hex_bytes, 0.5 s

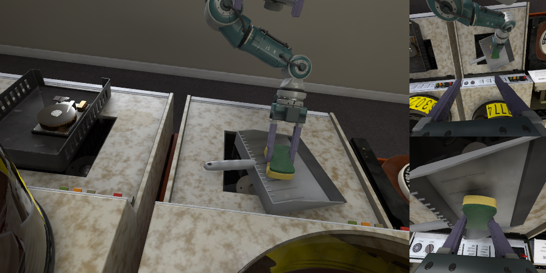R 242 479 479, -4 85 -53, 100 0 -8, 46. L 109 111 446, 0 100 0, 100 0 -7, 80. Camera 521, 6 66 75, 100 -10 0

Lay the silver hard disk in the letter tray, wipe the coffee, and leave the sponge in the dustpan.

8357F984B80080080071B8007FF800800800800000
